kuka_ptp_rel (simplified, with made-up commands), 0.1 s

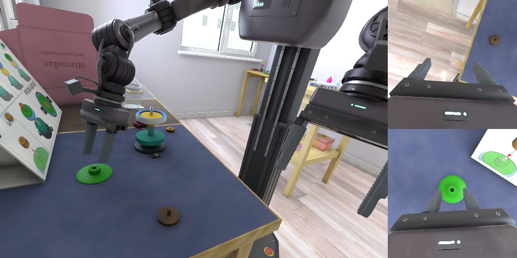R joints 59 18 -79 58 -51 -26 -90, 622 -67 900, 32 14 -94, 40 -92 0, 48. L joints -3 69 -7 121 -69 -34 -68, 430 337 1020, 38 0 -93, 2 -100 0, 96. Torso joints 886. Base. Camera 720 385 1173, -61 -68 -40, -77 62 12

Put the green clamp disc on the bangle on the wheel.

R: PTP_REL {A1 -0.13, A2 -0.30, A3 -0.18, A4 -0.70, A5 0.45, A6 0.24, A7 -0.39}
